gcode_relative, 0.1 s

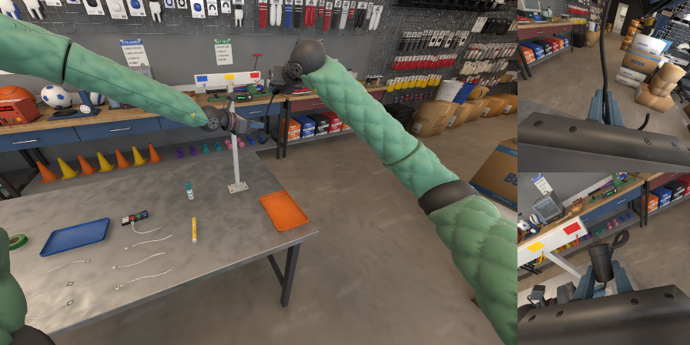R 875 131 509, 73 47 -49, 46 -87 -15, 31. L 861 187 375, 67 -68 -29, -71 -71 1, 7. Camera 151 23 655, 80 19 -57, 23 -97 0

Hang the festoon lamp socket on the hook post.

T1 G91 G1 X1.9 Y1.3 Z3.2 A0.3 B-0.1 C-0.2 S25.6
T2 G91 G1 X1.5 Y0.3 Z2.4 A-0.2 B-0.6 C0.2 S4.4
